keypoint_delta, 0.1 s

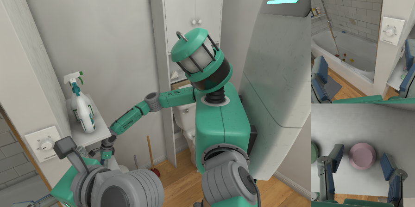R -398 764 716, -34 93 -16, -42 0 91, 65. L -253 264 242, -90 16 42, 39 -18 90, 116. Base. Camera 1602, -5 46 88, 99 11 0

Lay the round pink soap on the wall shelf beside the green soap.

R502499500498500501499499501 L500500500 B500500500
